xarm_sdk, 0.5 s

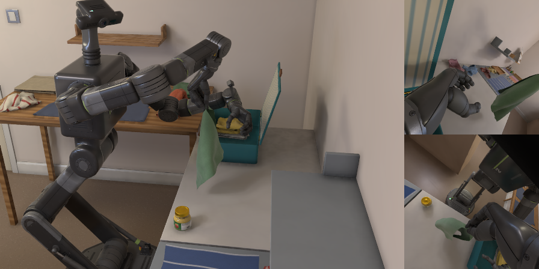R 433 -72 372, 30 -1 -95, -95 3 -30, 0, tips 13 43 124, 22 48 125, 4 53 126, -12 47 122, -28 49 110. L 527 139 198, -30 -90 -32, -95 32 0, 45, tips 15 -17 124, 21 -77 125, 4 -77 125, -13 -77 122, -28 -79 109. Base. Camera 648 -1471 951, -14 89 -44, 99 16 0
right.set_servo_cartesian([432.7, -71.5, 371.9, -162.5, 0.2, -91.7])
right.set_gripper_position(0)
right.move_thumb(12.8, 43.2, 124.0)
right.move_index(21.6, 47.8, 124.9)
right.move_middle(4.0, 53.0, 126.2)
right.move_ring(-12.5, 47.0, 122.0)
right.move_little(-28.0, 48.5, 109.6)
left.set_servo_cartesian([527.4, 138.7, 198.2, -179.7, -71.3, -109.0])
left.set_gripper_position(394)
left.move_thumb(15.0, -17.2, 123.9)
left.move_index(20.7, -76.7, 125.2)
left.move_middle(3.8, -76.7, 125.1)
left.move_ring(-12.6, -77.2, 121.5)
left.move_little(-27.6, -79.1, 109.2)
base.move(0.0, 0.0, 0.0)

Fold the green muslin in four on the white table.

right.set_servo_cartesian([424.2, -63.9, 349.4, -160.3, -0.1, -74.8])
right.move_thumb(20.7, 81.9, 100.5)
right.move_index(18.0, 26.3, 113.4)
right.move_middle(5.1, 38.8, 118.7)
right.move_ring(-12.5, 47.3, 121.9)
right.move_little(-27.9, 48.5, 109.6)
left.set_servo_cartesian([525.3, 138.1, 172.7, -180.5, -75.0, -106.8])
left.set_gripper_position(396)
left.move_thumb(15.0, -16.9, 123.9)
left.move_index(20.7, -76.8, 125.1)
left.move_ring(-12.6, -77.3, 121.5)
left.move_little(-27.6, -79.3, 109.2)
base.move(0.1, 0.2, 0.0)
